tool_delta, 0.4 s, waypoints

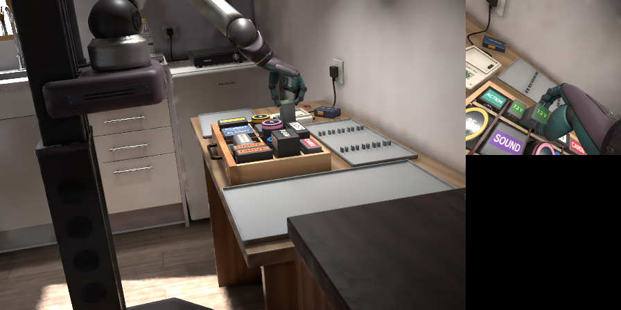R 128 302 1372, 1 100 -2, 99 -1 13, 34, tips 16 22 124, 23 71 125, 6 71 125, -10 43 56, -22 42 51. Base. Camera 1195, -3 31 95, 100 10 0

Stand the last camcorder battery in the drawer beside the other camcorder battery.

R501500546500500500485t501516497i499492498m500493498r500499500l501499501 B500500500
